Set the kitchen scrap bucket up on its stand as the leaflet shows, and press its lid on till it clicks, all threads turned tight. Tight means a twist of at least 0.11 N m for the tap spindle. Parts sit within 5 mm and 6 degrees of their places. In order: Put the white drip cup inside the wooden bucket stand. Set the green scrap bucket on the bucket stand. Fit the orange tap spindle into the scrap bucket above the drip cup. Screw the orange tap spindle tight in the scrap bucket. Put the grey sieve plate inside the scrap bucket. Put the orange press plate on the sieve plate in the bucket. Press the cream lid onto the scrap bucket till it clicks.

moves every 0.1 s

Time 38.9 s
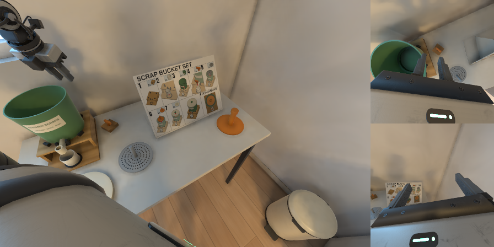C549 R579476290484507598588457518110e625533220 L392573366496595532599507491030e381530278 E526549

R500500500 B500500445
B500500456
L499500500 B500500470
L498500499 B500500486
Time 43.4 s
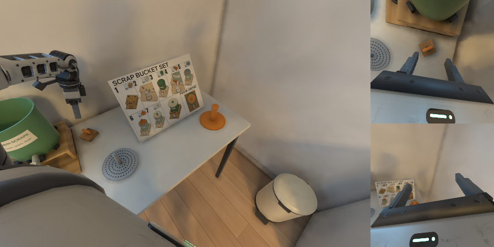C549 R579476290484507598588457517110e625533221 L383612361476595482442501581066e394537302 E526549

L499509497501482500500
L499511495501482500500
L499511495500482500500
L500510496500482500500
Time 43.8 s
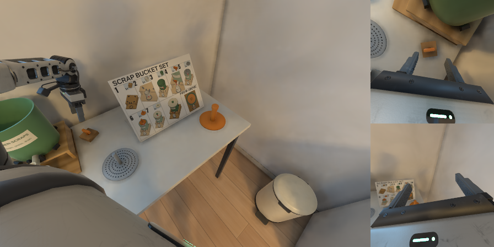C549 R579476290484507598588457518110e625532221 L382617359482596476421501562066e396539304 E526549

L500510497500482500500
L500510497500483500500
L500509497500485500500
L500507498501488500500
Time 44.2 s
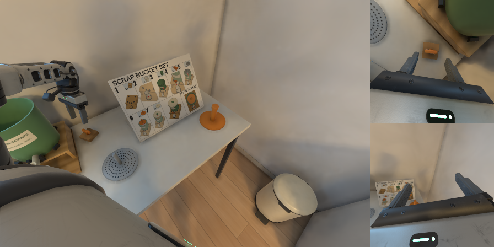C549 R579476290484507598588457518110e625532221 L382621357488596473409500541066e398541306 E526549

L500505499501492500500
L500502500
hold
hold
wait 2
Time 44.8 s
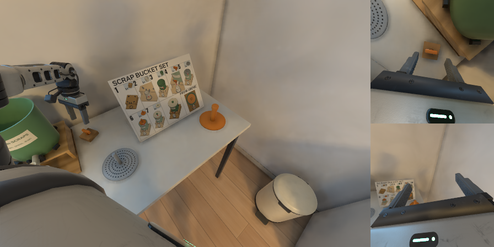C549 R579476290484507598588457518110e625532221 L382622357490596473407500536066e398542306 E526549

hold
hold
L500507498500499500500
L499514496499498501500
L499521495
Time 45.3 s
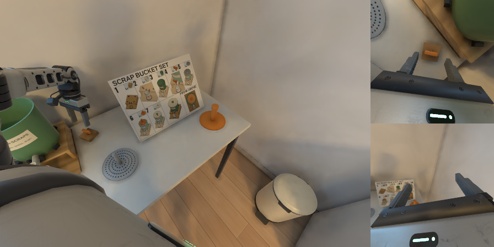C549 R579476290484507598588457518110e625532221 L382625357489596472406500535066e399543307 E526549

L499525495500499500500
L498525496
L499523497
L499519497
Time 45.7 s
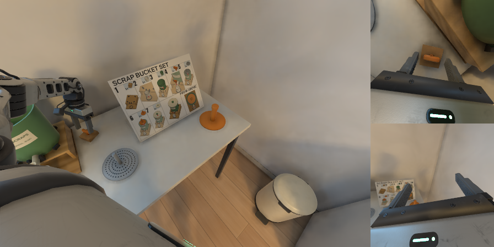C549 R579476290484507598588457518110e625532221 L382637355490596472406500534066e402549308 E526549

L499514498
L499507499
hold
hold
L500500500500500500467
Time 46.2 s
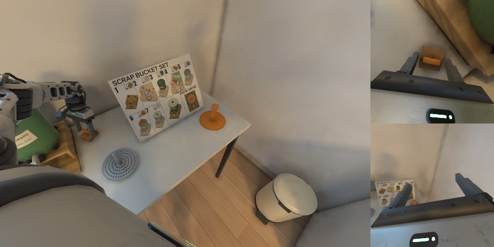C549 R579476290484507598588457518110e625532221 L381639354490596472406500534066e404551309 E526549

hold
hold
hold
hold
hold
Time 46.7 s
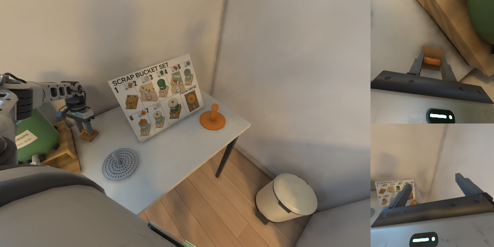C549 R579476290484507598588457518110e625532221 L381639354490596472406500534041e404551309 E526549

L500491500
L500482500
L500479500500502500500
L502479500500504500500
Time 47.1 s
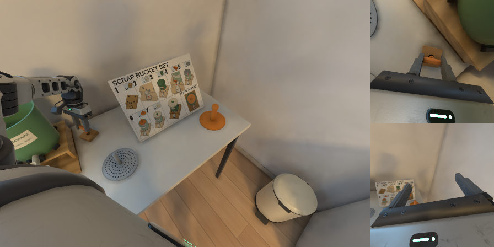C549 R579476290484507598588457517110e625532221 L382632354489596473407500536041e400547307 E526549

L505479499500509500500
L508480498500514500500
L512480497500516500500
L515480497499517500500
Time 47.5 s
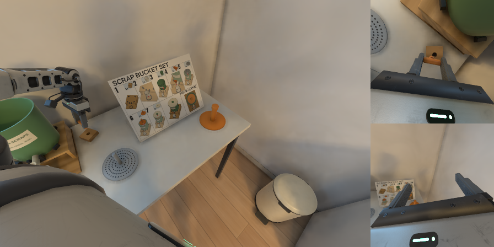C549 R579476290484507598588457517110e625533221 L386623353483596476416499555041e394540302 E526549

L516481497499517500500
L517483497500517500500
L517483497500517500500
L518484496499518500500
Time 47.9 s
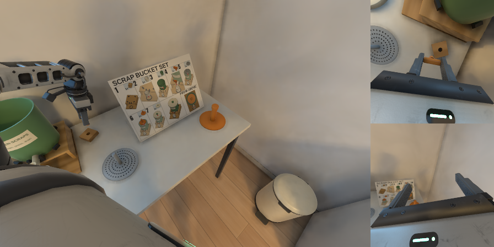C549 R579476290484507598588457517110e625532221 L393615352477595481434499575041e391536298 E526549

L519484496499518499500
L519485496500517499500
L520486496500517500500
L521487496500517500500
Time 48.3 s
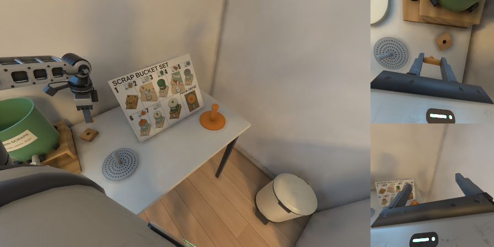C549 R579476290484507598588457517110e625532221 L402609350473596488456499590041e389534295 E526549

L522488496500517500500
L522488496499517500500
L522490495499517500500
L523491495500517500500
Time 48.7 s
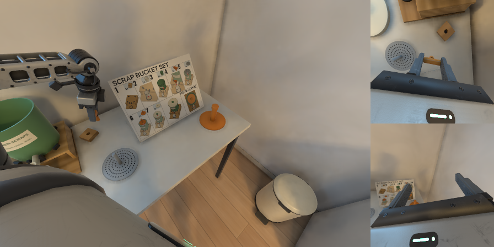C549 R579476290484507598588457518110e625532221 L412604348470595495481500598041e388533294 E526549

L524492496500517500500
L524493496500517500500
L524495496500517500500
L524495496500517500500
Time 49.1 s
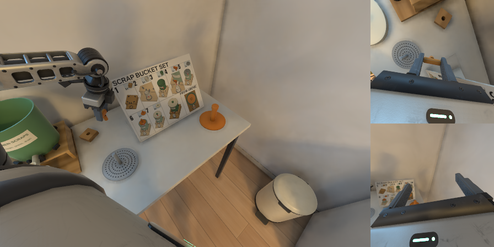C549 R579476290484507598588457518110e625532221 L421601346470595502504500600041e389533295 E526549

L524495496500517499500
L522495497499515499500
L516496498500511500500
L510497499500507500500
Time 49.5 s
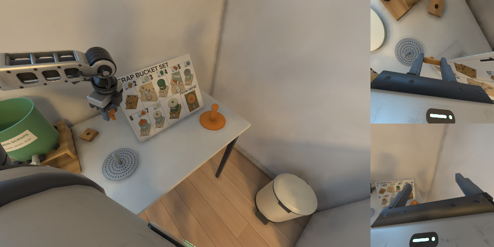C549 R579476290484507598588457517110e625532221 L430599345471595508526500597041e390534297 E526549

L505499499
L502500500500501500500
hold
hold
B500500501
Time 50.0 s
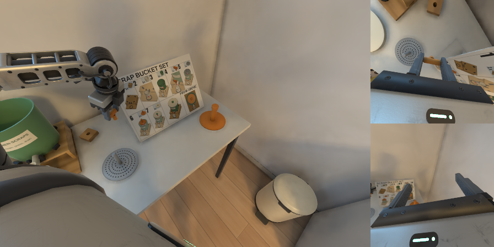C549 R579476290484507598588457518110e625532221 L432599345472595509529500596041e390534297 E526549

B500500506
B500500516
L499500500 B500500528
L498500499 B500500538
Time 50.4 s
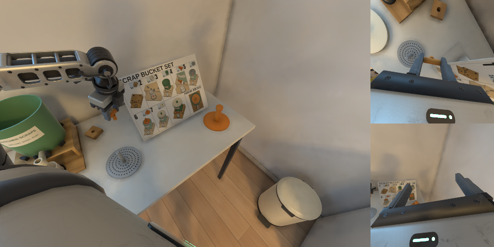C549 R579476290484507598588457518110e625532221 L431599345472595509529500596041e390534297 E526549

R499500501 B500500548
B500500557
B500500564
B500500570
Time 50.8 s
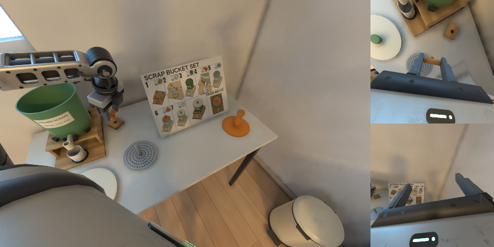C549 R579476291484507598588457518110e625532224 L431599344472595509529500596041e388534294 E526549

L499500500 B500500574
R499500500 B500500577
B500500578
B500500577
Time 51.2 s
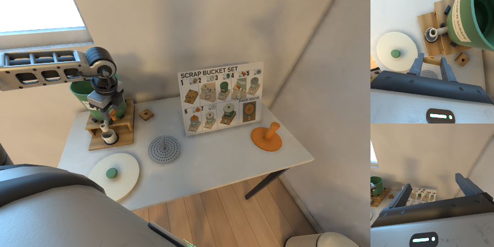C549 R579476291484507598588457518110e625532221 L431599345472596509529500596041e390534296 E526549

B500500573
B500500569
B500500563
B500500556
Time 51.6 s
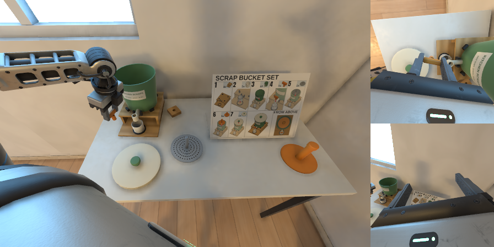C549 R579476291484507598588457518110e625532224 L431599345472596509529500596041e388534294 E526549

L501500500 B500500547
R501500499 B500500537
B500500526
B500500515
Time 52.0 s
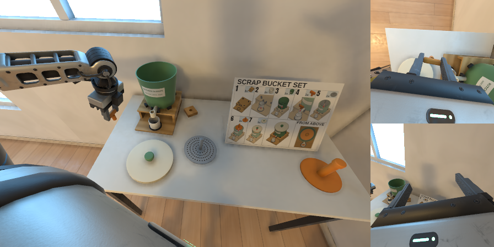C549 R579476291484507598588457518110e625532221 L431599345472596509529500596041e390534297 E526549

R501500499 L501500500
hold
hold
hold
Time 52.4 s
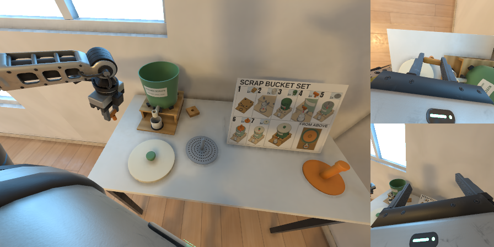C549 R579476290484507598588457518110e625532221 L431599345472595509529500596041e390534297 E526549

hold
L503500502500503500500
L506499505500507500500
L510499508500511500500
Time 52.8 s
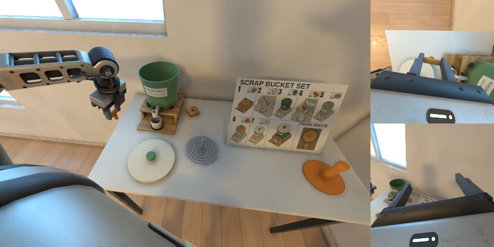C549 R579476290484507598588457518110e625532221 L433599346472595511536500593041e391534298 E526549

L513498511500514500500
L515498513500517500500
L515497513500518500500
L516497512501518500500
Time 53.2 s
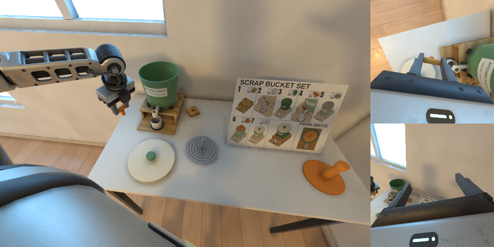C549 R579476290484507598588457517110e625532221 L440598351476595517558500581041e393536301 E526549

L516498513501518500500
L516498513500518500500
L516498513500518500500
L516499512500518499500
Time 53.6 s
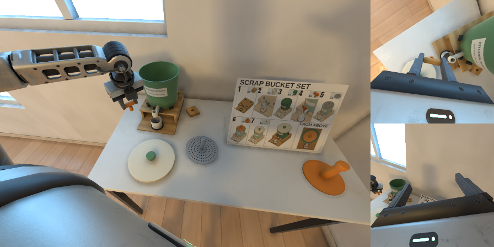C549 R579476290484507598588457517110e625532221 L447597357482595524579500562041e396537305 E526549

L515500512500518500500
L516502513500518500500
L516504513500518500500
L516505512500518500500
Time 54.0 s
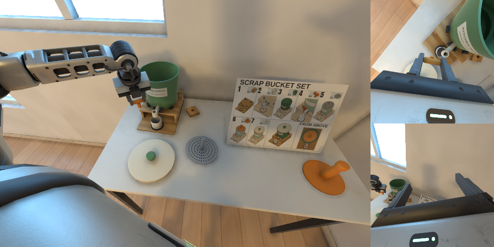C549 R579476290484507598588457518110e625532221 L454598362489596527592500538041e399539308 E526549

L515507512501518500500
L514509511500518499500
L513510510500518500500
L513511510500518500500
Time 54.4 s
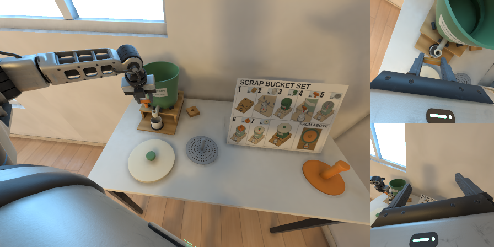C549 R579476290484507598588457518110e625532221 L459601367496596529599500515041e402540310 E526549

L513512510500517500500e507501506
L511512508500517500500
L509511507501516499500
L506510504500512499500
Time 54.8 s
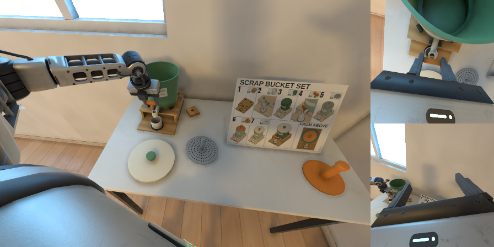C549 R579476290484507598588457518110e625533221 L464607371504595529599500487041e405542312 E526549

L504507502500507500500
L502504501
L500501500500501500500
hold
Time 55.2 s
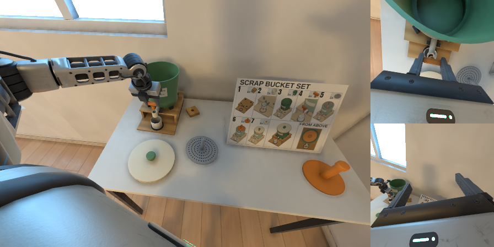C549 R579476290484507598588457518110e625533221 L465609371506596529598500482041e405542313 E526549

hold
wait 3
L500507501
L500513501500500501500
L500514500
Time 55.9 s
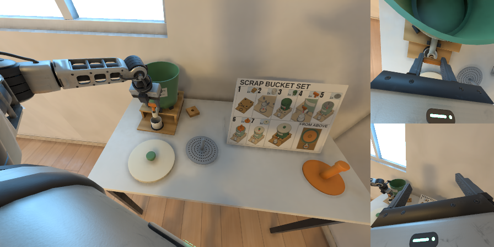C549 R579476290484507598588457517110e625533221 L465611371505596529598500482041e406543313 E526549

L501511500
L500508500
L500506500
hold
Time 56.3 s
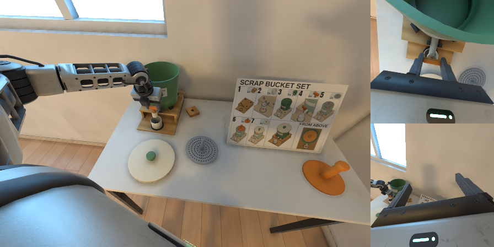C549 R579476290484507598588457518110e625533221 L465615371505596529598501482041e407545313 E526549

hold
hold
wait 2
L500501500500507501500
L500501500500513501500
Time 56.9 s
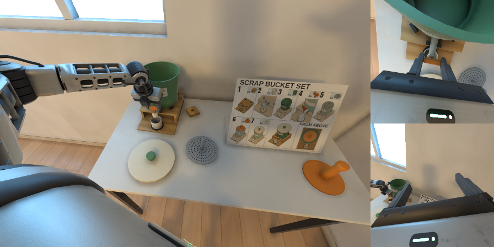C549 R579476290484507598588457518110e625533221 L465615371506596529598500478041e406545313 E526549

L500502500500517500500
L500502500500518500500
L500502500500518501500
L500502500500516501518
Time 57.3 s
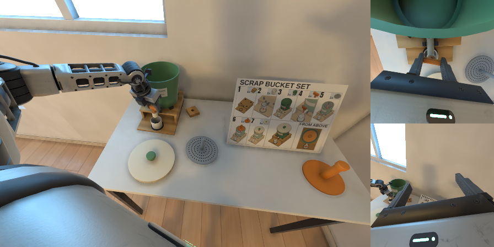C549 R579476290484507598588457518110e625533221 L466615371514595526588500453041e405544312 E526549

L500502500500509500500
L500501500500503500500
hold
L500499500500499500500
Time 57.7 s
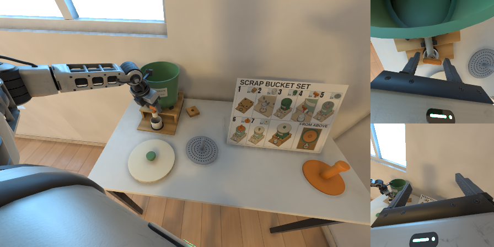C549 R579476290484507598588457517110e625533221 L465616371516596525584500446059e404544312 E526549

L500499500501496500500
L500499500503492499500
L500499500504488498500
L500499500505486498500
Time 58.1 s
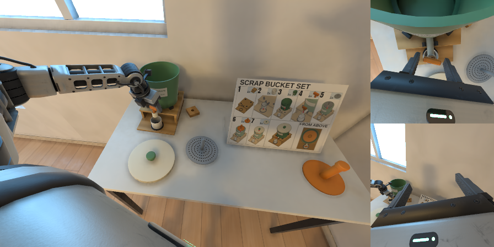C549 R579476290484507598588457518110e625533221 L466616371514594530590501456059e404544311 E526549

L499499500505485498500
L499499500505485498500
L499499500504487498500
L499499499503486497500
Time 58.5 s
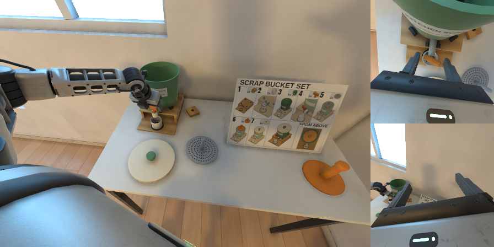C549 R579476290484507598588457518110e625533221 L465615371509591539597500476059e403545310 E526549

L500499499500473490500
L500500500497459482500e500501500
L500501500496453479500
L500500500496451478500
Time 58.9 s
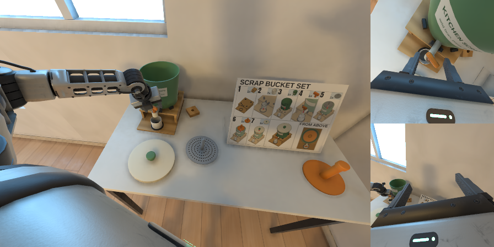C549 R579476290484507598588457517110e625532221 L465615371507591541593479530059e403545310 E526549

L501500500496450477500
L500500500496454479500
L500500500498472487500
L500500500499490495500
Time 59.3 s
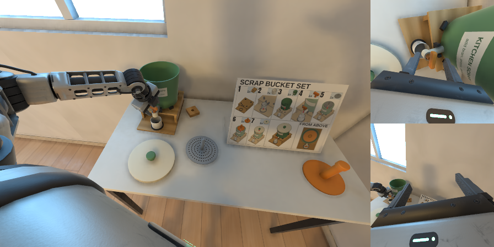C549 R579476290484507598588457518110e625532221 L465615371508591541550460577059e403547309 E526549

hold
L500500500500500500463
L500500500
hold
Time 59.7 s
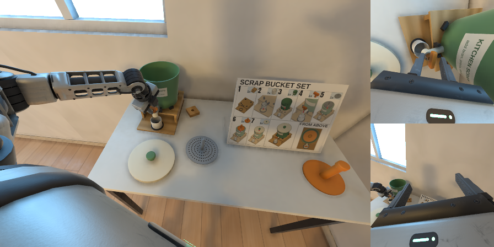C549 R579476290484507598588457518110e625532221 L465615371508591541548460578023e403547309 E526549

hold
hold
hold
L500500500502520510500
L500500500503541519500e500493502
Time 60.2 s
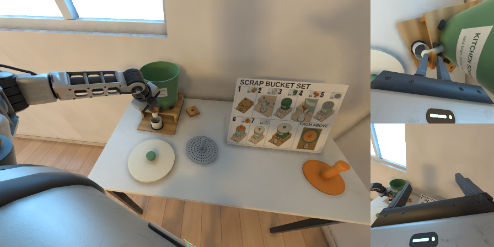C549 R579476290484507598588457518110e625532221 L465615371507591542559462571022e403547309 E526549

L500500500504548522500
L499500500504548522500
L500501500504548522500
L500501500504548522500
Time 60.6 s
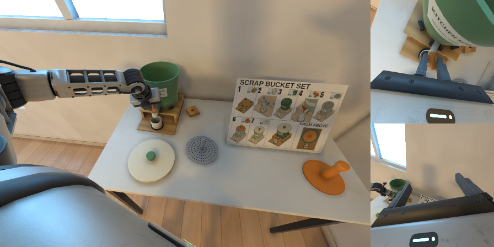C549 R579476290484507598588457518110e625533221 L465615371508591542599488509022e403545310 E526549

L500500500504548522500
L500500500504548522500
L500500500504548522500
L500500500504548522500e502494503
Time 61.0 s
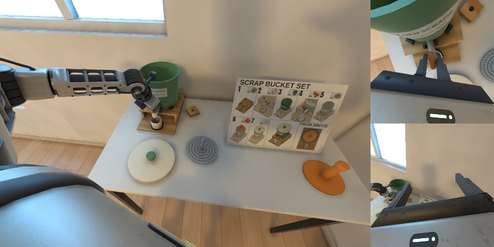C549 R579476290484507598588457517110e625532221 L465615371508591542572524434022e403544310 E526549

L500500500504548522500
L500500500504548522500
L500500500504548522500
L500499500503545521537
